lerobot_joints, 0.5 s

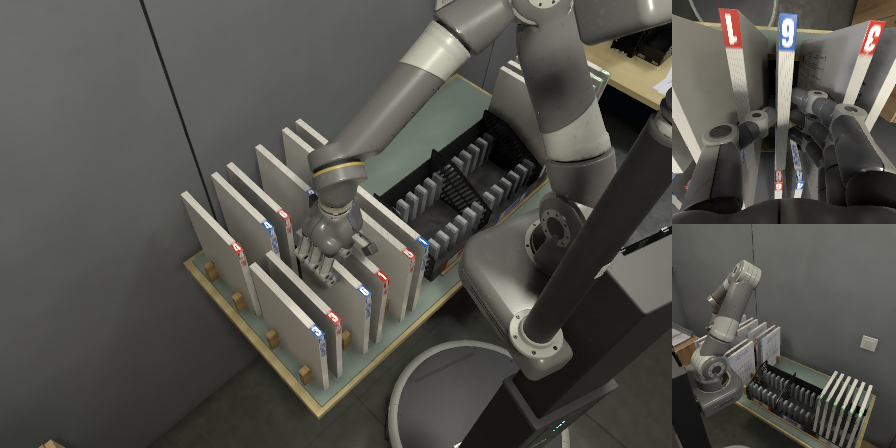R joints -2 35 71 124 -58 57 -24, 264 393 312, -1 7 -100, -30 95 7, 14, tips 0 -21 176, 30 16 178, 0 17 178, -30 17 178. Torso joints 977. Base. Camera -269 612 1261, 53 -23 -82, -42 -91 -2
{"j1.pos": -1.6, "j2.pos": 34.8, "j3.pos": 71.3, "j4.pos": 123.6, "j5.pos": -57.9, "j6.pos": 57.0, "j7.pos": -24.0, "grip.pos": 9, "thumb_x.pos": 0.0, "thumb_y.pos": -21.0, "thumb_z.pos": 176.0, "index_x.pos": 30.3, "index_y.pos": 15.7, "index_z.pos": 178.1, "middle_x.pos": 0.0, "middle_y.pos": 16.7, "middle_z.pos": 178.1, "ring_x.pos": -30.3, "ring_y.pos": 17.3, "ring_z.pos": 177.6, "t1.pos": 977.0, "forward.pos": 0.0, "left.pos": 0.0, "turn_left.pos": 0.0}

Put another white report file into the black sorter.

{"j1.pos": -1.3, "j2.pos": 34.7, "j3.pos": 71.7, "j4.pos": 123.5, "j5.pos": -57.7, "j6.pos": 57.2, "j7.pos": -24.2, "grip.pos": 0, "thumb_x.pos": 0.0, "thumb_y.pos": 1.6, "thumb_z.pos": 165.7, "index_x.pos": 30.3, "index_y.pos": 3.4, "index_z.pos": 173.3, "middle_x.pos": 0.0, "middle_y.pos": 3.7, "middle_z.pos": 173.1, "ring_x.pos": -30.3, "ring_y.pos": 5.3, "ring_z.pos": 173.6, "t1.pos": 977.0, "forward.pos": 0.0, "left.pos": 0.0, "turn_left.pos": 0.0}
